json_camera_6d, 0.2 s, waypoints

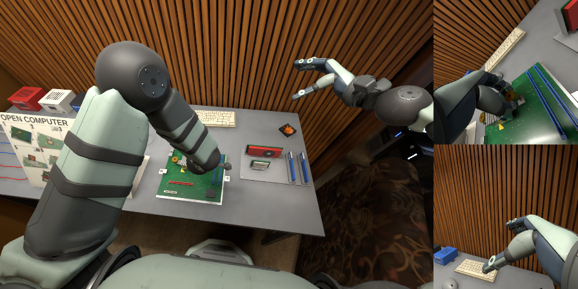R 204 -164 426, -79 0 62, 19 -95 25, 81, tips 13 -10 103, 18 89 104, 3 90 105, -11 90 102. L -49 64 666, -1 55 83, 13 83 -55, 17, tips 12 -23 104, 20 -53 105, 5 -52 105, -8 -36 47. Base. Head 7 54. Camera 650, 0 -58 -81
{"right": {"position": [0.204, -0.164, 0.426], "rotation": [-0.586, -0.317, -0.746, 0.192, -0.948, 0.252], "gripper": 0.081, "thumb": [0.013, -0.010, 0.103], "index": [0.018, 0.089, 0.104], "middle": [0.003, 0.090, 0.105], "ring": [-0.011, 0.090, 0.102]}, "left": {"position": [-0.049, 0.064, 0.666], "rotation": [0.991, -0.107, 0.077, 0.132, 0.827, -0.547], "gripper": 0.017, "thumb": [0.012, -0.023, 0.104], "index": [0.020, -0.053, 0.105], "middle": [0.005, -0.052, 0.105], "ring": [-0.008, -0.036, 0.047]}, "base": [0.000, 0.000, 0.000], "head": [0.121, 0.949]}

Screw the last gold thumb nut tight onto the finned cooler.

{"right": {"position": [0.204, -0.164, 0.426], "rotation": [-0.587, -0.317, -0.745, 0.192, -0.948, 0.253], "gripper": 0.081, "thumb": [0.013, -0.010, 0.103], "index": [0.018, 0.089, 0.104], "middle": [0.003, 0.090, 0.105], "ring": [-0.011, 0.090, 0.102]}, "left": {"position": [-0.049, 0.066, 0.669], "rotation": [0.991, -0.113, 0.068, 0.132, 0.825, -0.549], "gripper": 0.002, "thumb": [0.013, -0.034, 0.101], "index": [0.019, -0.046, 0.103], "middle": [0.005, -0.048, 0.104], "ring": [-0.008, -0.036, 0.047]}, "base": [0.000, 0.000, 0.000], "head": [0.121, 0.949]}
